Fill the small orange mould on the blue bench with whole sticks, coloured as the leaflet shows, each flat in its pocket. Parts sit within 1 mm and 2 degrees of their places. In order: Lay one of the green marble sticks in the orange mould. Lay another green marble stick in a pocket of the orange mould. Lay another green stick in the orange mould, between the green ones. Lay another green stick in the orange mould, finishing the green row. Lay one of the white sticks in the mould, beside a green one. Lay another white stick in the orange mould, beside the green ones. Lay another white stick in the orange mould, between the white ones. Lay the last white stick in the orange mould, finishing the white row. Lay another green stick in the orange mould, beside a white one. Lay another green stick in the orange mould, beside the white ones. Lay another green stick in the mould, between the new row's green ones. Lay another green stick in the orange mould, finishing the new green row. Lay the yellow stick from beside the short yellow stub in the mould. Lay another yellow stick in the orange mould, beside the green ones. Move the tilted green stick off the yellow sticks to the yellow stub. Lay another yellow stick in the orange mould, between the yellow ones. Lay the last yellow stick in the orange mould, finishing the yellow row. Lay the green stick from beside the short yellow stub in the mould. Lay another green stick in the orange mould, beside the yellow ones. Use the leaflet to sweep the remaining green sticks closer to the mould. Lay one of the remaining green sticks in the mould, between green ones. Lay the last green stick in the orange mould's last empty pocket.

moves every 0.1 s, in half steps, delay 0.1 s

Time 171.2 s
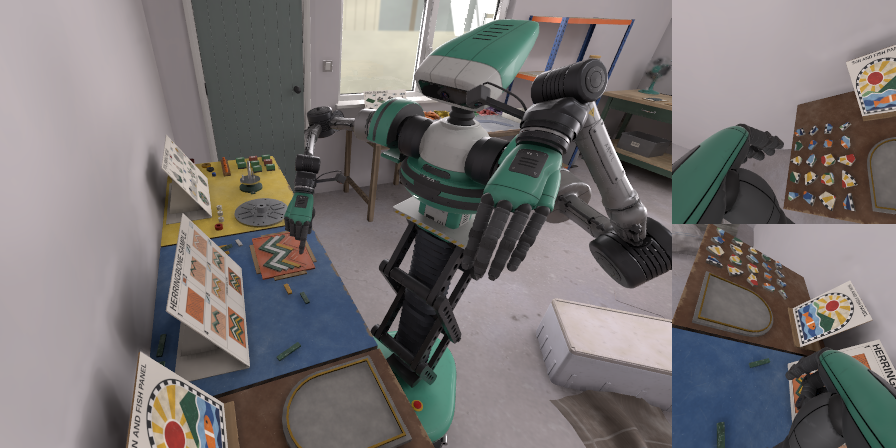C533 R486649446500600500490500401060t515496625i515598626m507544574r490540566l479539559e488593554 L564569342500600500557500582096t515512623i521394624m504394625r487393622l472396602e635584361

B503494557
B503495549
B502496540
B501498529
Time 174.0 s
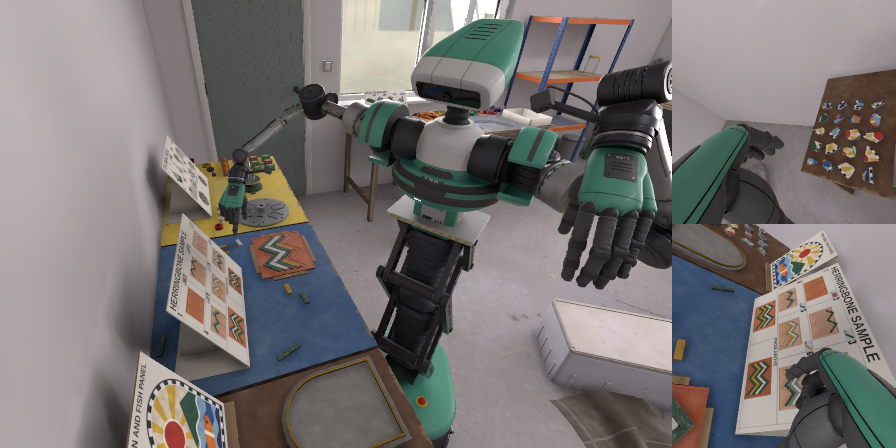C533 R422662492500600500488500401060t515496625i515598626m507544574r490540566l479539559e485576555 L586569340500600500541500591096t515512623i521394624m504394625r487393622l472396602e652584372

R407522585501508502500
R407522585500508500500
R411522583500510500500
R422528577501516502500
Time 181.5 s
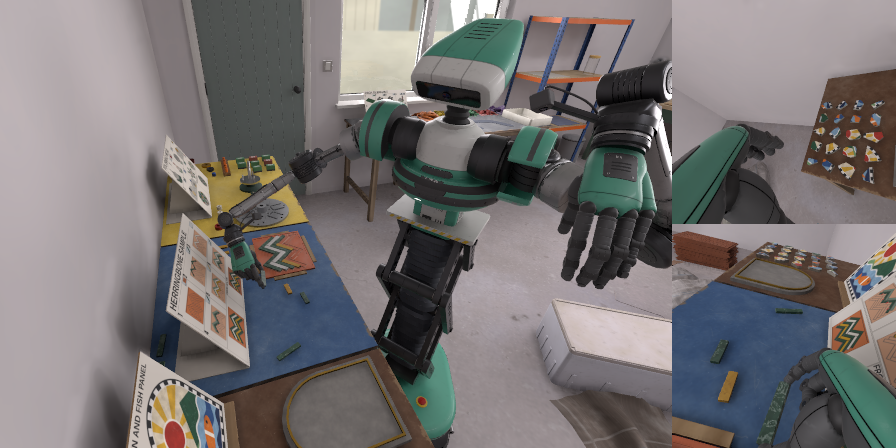C533 R447699460543590511525500403048t515504624i515589625m506545563r490543556l478542551e480625519 L586569340500600500541500591096t515512623i521394624m504394625r487393622l472396602e652584372

R509534484
R503524496
hold
hold
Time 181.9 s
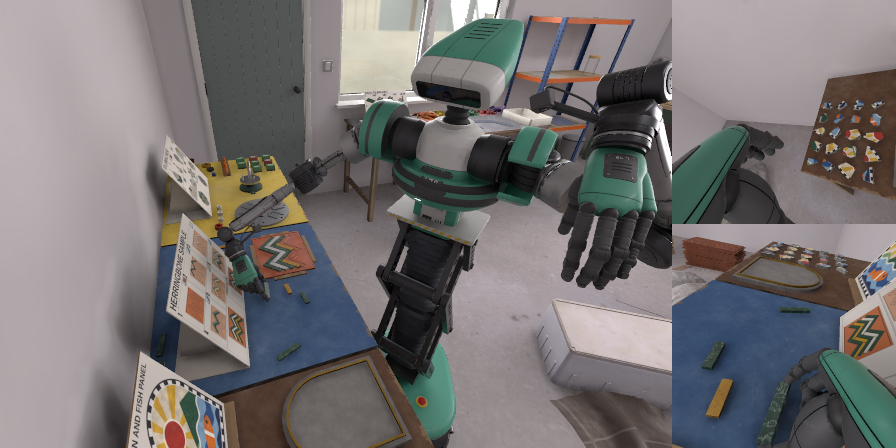C533 R449705456544589512526500404048t515504624i515589625m506545563r490543556l478542551e481627513 L586569340500600500541500591096t515512623i521394624m504394625r487393622l472396602e652584372

hold
R500502500
R500506500
R500506500
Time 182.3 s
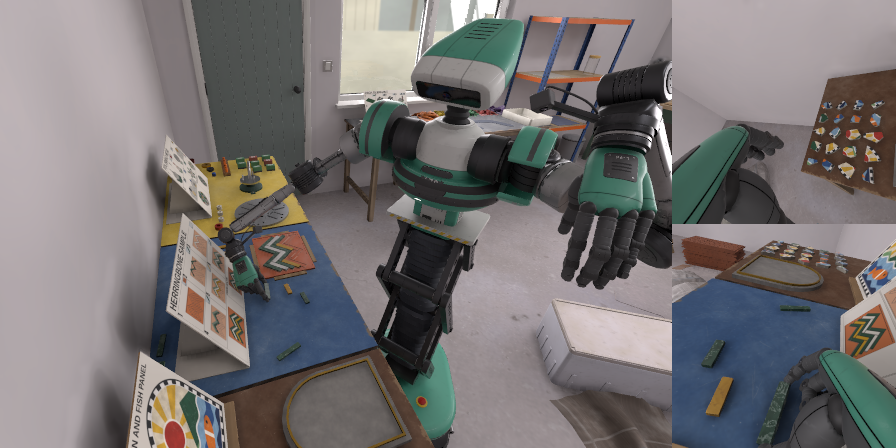C533 R449706456544589512526500404048t515504624i515589625m506545563r490543556l478542551e481627513 L586569340500600500541500591096t515512623i521394624m504394625r487393622l472396602e652584372

R500506500
R500506500
R500504500
R500502500
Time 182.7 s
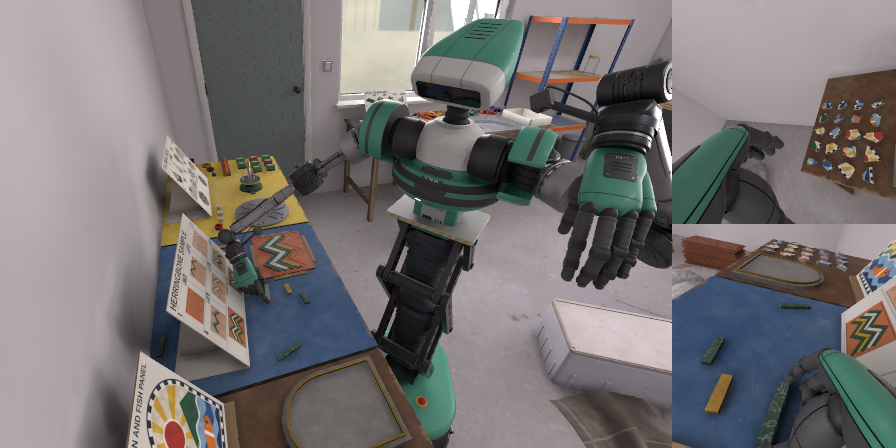C533 R449707457544589512526500404048t515504624i515589625m506545563r490543556l478542551e481628512 L586569340500600500541500591096t515512623i521394624m504394625r487393622l472396602e652584372

R500504500
R500500500
hold
hold
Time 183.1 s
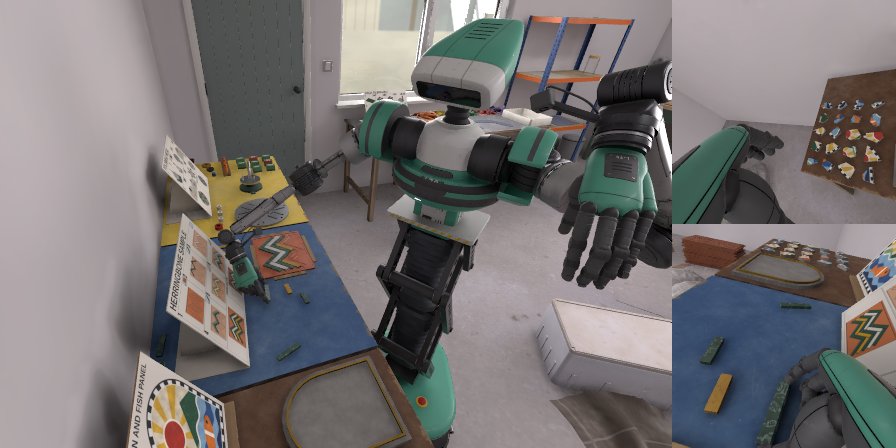C533 R449707456544589512526500404048t515504624i515589625m506545563r490543556l478542551e481628512 L586569340500600500541500591096t515512623i521394624m504394625r487393622l472396602e652584372

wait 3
Rt499509500i500492500
Rt500503500i500497500
Rt500499500i500500501
Ri500501500
Rt500498500i500501500
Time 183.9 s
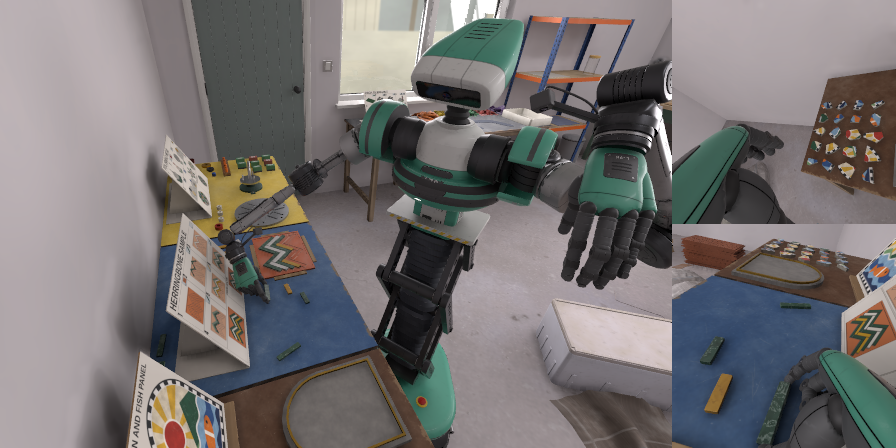C533 R449707457544589512526500404049t516503624i515591625m506545563r490543556l478542551e481628512 L586569340500600500541500591096t515512623i521394624m504394625r487393622l472396602e652584372

Rt500498500i500502500
Rt500496500i500504500
Rt500496500
hold
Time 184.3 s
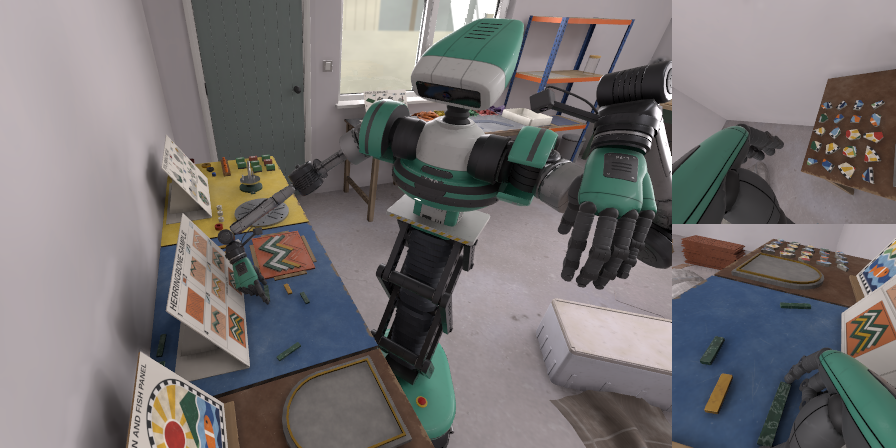C533 R449707457544589512526500404054t516500624i515594625m506545563r490543556l478542551e481628512 L586569340500600500541500591096t515512623i521394624m504394625r487393622l472396602e652584372

Rm500499505r500498504l501498504
Rm500498507l500499503
Rt499500500m500498508r500498507l501498506
Rm500500506r500500504l500499503
Rr500500504l500500503
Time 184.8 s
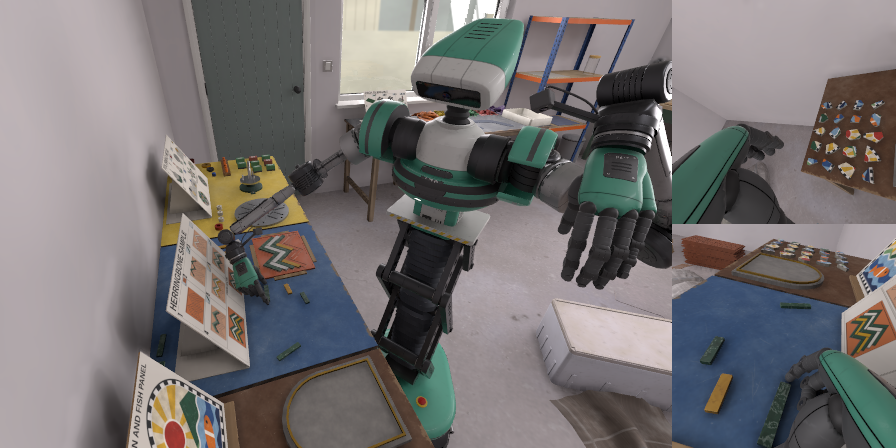C533 R449707457544589512526500404056t515498624i515595625m506543570r490541560l478540555e481628512 L586569340500600500541500591096t515512623i521394624m504394625r487393622l472396602e652584372

Rm500501502l500500502
R500498500r500500502
R500488500
R500476500r500499501l501500501
